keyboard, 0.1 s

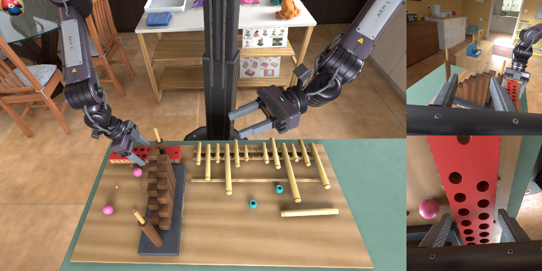R -247 618 458, 41 91 -1, 3 -1 100, 74. L 64 365 346, -94 17 -31, -31 0 95, 50. Base. Camera 662, -4 76 65, 100 5 0

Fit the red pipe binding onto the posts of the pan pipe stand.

R> x40
